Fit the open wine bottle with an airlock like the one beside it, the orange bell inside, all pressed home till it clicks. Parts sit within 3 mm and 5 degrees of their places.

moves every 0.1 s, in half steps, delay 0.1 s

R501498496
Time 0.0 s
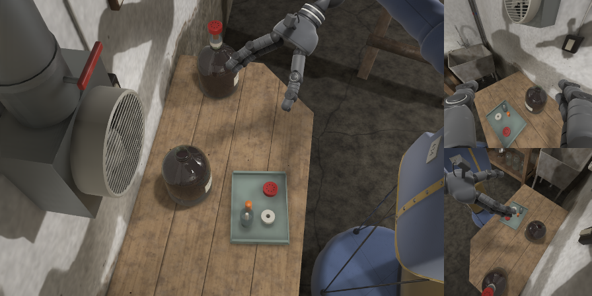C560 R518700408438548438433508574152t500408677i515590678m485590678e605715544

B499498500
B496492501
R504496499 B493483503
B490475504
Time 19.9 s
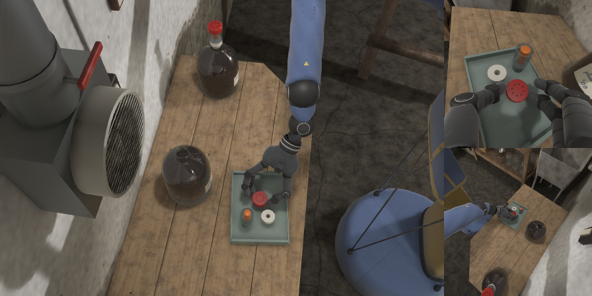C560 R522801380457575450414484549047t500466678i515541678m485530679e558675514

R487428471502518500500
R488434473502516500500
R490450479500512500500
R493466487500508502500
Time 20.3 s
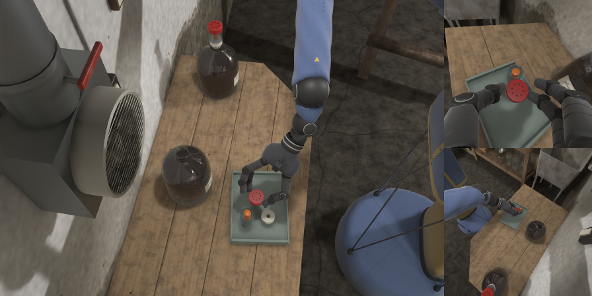C560 R518787374452576456421484559047t500466678i515541678m485530679e559662505

hold
R502494496500502500500
hold
hold
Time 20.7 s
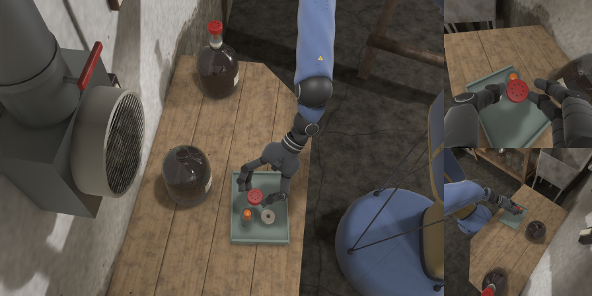C560 R517784374450575457423484561047t500466678i515541678m485530679e559658502

hold
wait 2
R495500486
R488504475502500502500
R481508462
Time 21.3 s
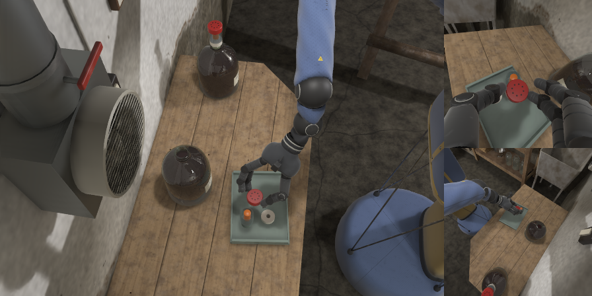C560 R517784373450575457423484561047t500466678i515541678m485530679e558659501

R476508454502500502500
R481512462e487510463
R490516477
R495514490
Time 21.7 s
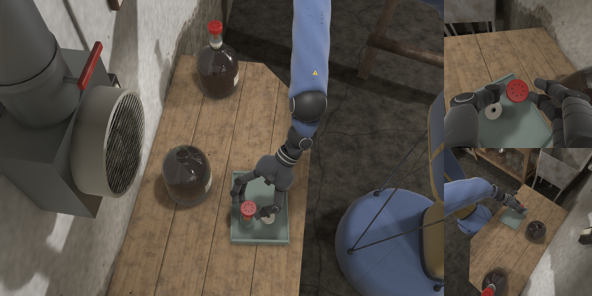C560 R512787364450576458423482561047t500466678i515541678m485530679e555661492

R500510496
R502510498
R504510496
R504506496
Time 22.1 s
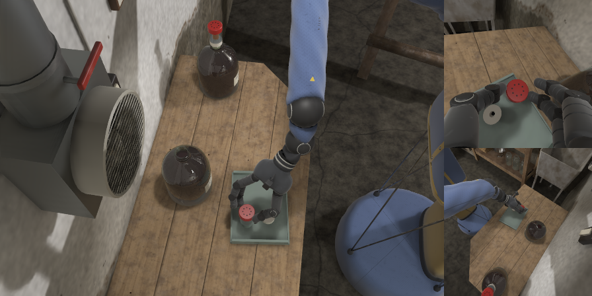C560 R511789363449575458423482561047t500466678i515541678m485530679e554663490

hold
hold
hold
R500498498m500496499
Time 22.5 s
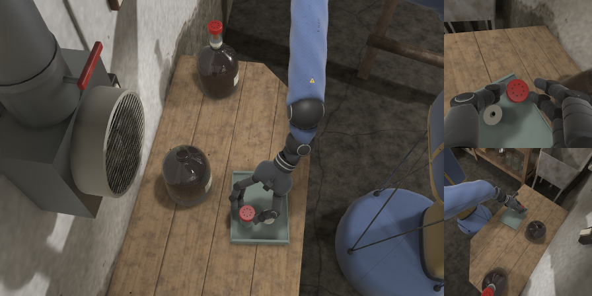C560 R512791363449575458423482561047t500466678i515541678m485530679e554664490

R500496498496502500500t500501500m500498500
R502490498490508499500t500499500i500501500m500501500
R502484500486514497500t500498500i500502500m500502500
R498478504482516496500t500497500i500504500m500503500
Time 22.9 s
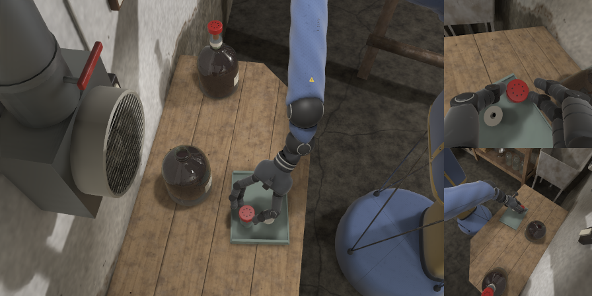C560 R511790363449574457424484563047t500466678i515541678m485531680e554665492

R493480513482516496500t500496500i500505500m500504500
R484488527484514497500t500492499i500506500m500510499
R475494538486512497500t500494499i500503500m500508499
R475500538490508499500i500499500
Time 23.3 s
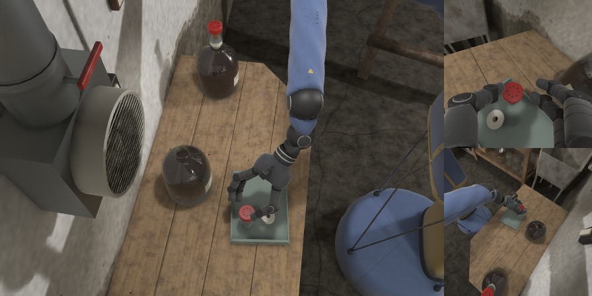C560 R509786367445570454433496574057t500461678i515545678m485536680e555669501

R482506528i500496500
R491512513i500494500
R498514500t500501500m500499500
R500516498
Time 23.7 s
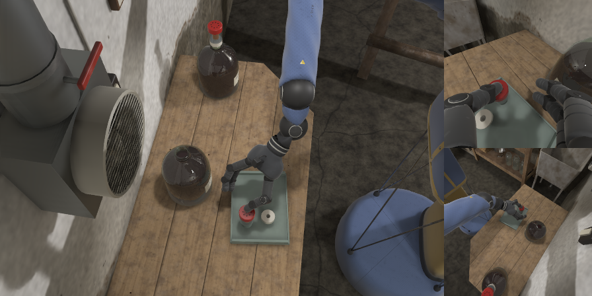C560 R505788373444568452435500576063t500457677i515543678m485541679e557673509

R500520500m500499499
R498526502
R496530502
R498528502
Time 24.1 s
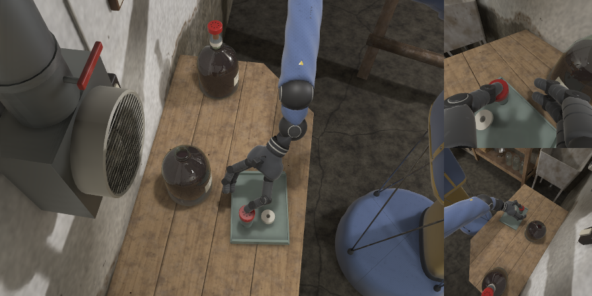C560 R505789373444567451435502576060t500458676i515541678m485540678e557676511

hold
hold
R502508498516498505500t500502501e493468462
R505490494523498506500e491448445
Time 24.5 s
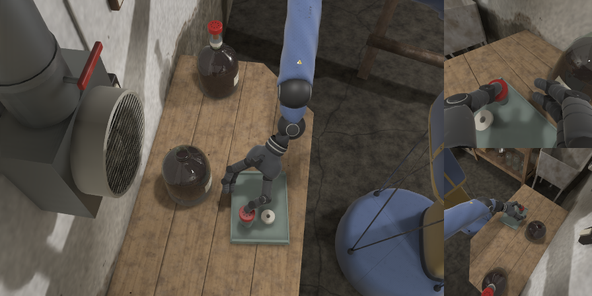C560 R505789373445566449435505576061t500457676i515541678m485540678e557678513

R511486483t500503501e492456449
R518486476
R526488470
R529496463t500499499
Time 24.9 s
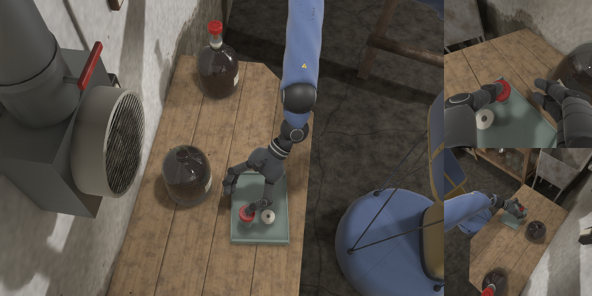C560 R506787371444570455435497576059t500459677i515541678m485540678e556670505

R525510464
R520524470
R511534483
R506542496
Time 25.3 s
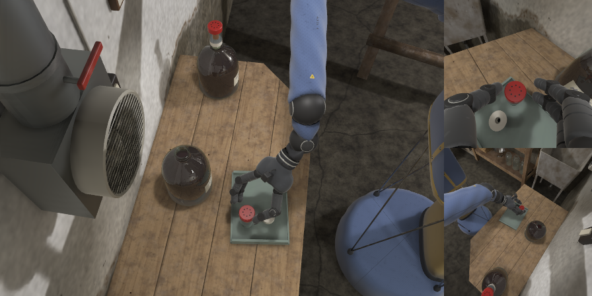C560 R511789365444570455435496575060t500458677i515541678m485540678e553671496

R502542500
R502538498
R502528498
R502518498
